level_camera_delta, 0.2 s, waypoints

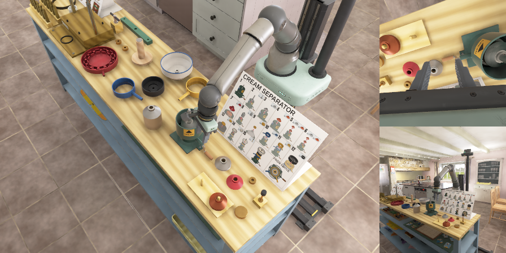R 51 1024 732, -10 99 -4, -45 -1 89, 43. Base. Camera 2049, 0 80 60, 100 0 0

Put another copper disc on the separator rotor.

R515527457498495504500 B500500500
